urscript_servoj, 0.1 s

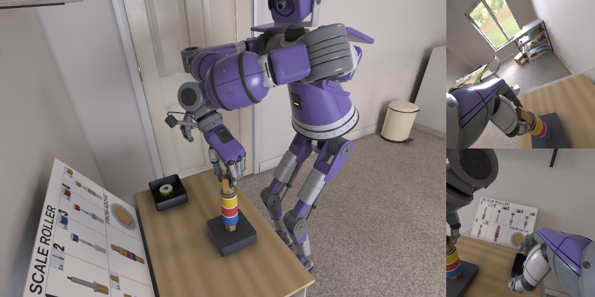R joints 110 25 -90 121 -142 80 -67, 484 72 235, 14 40 -91, 99 -11 11, 58, tips 15 10 124, 24 83 125, 6 83 125, -10 40 66. L joints -44 143 56 90 91 -103 153, 508 293 215, 0 0 -100, 31 -95 0, 15, tips 15 -25 124, 15 -68 125, 6 -43 74, -10 -40 66. Torso joints 450. Base. Camera 712 745 607, -35 -78 -51, -90 44 -7
servoj([1.9125, 0.4347, -1.5674, 2.1122, -2.4790, 1.3975, -1.1615]) # right
rq_move(101) # right
set_thumb([0.015, 0.010, 0.124]) # right
set_index([0.024, 0.083, 0.125]) # right
set_middle([0.006, 0.083, 0.125]) # right
set_ring([-0.010, 0.040, 0.066]) # right
servoj([-0.7758, 2.4918, 0.9790, 1.5713, 1.5962, -1.8057, 2.6755]) # left
rq_move(215) # left
set_thumb([0.015, -0.025, 0.124]) # left
set_index([0.015, -0.068, 0.125]) # left
set_middle([0.006, -0.043, 0.074]) # left
set_ring([-0.010, -0.040, 0.066]) # left
set_torso([0.450])
set_base([0.000, 0.000, 0.0000])

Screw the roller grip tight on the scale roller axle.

servoj([1.9128, 0.4357, -1.5668, 2.1120, -2.4782, 1.3957, -1.1626]) # right
rq_move(100) # right
set_thumb([0.015, 0.009, 0.124]) # right
set_middle([0.006, 0.084, 0.125]) # right
servoj([-0.7777, 2.4954, 0.9791, 1.5664, 1.5999, -1.8065, 2.6790]) # left
rq_move(255) # left
set_thumb([0.016, -0.039, 0.121]) # left
set_index([0.017, -0.054, 0.121]) # left
set_middle([0.006, -0.043, 0.071]) # left
set_ring([-0.010, -0.040, 0.063]) # left
set_base([0.000, 0.000, -0.0004])
